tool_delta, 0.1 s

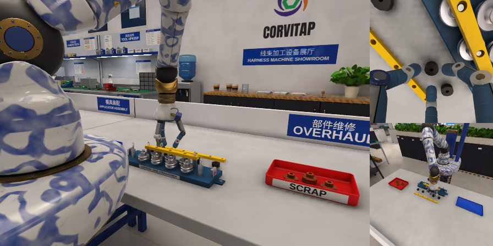R -61 246 742, 0 100 0, -100 0 5, 36, tips 0 -26 146, 22 13 147, -23 13 147. Base. Camera 1111, 0 22 98, 100 0 0

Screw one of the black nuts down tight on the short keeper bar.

R501500500500499500499t500500500i500500500m500500500 B500500500
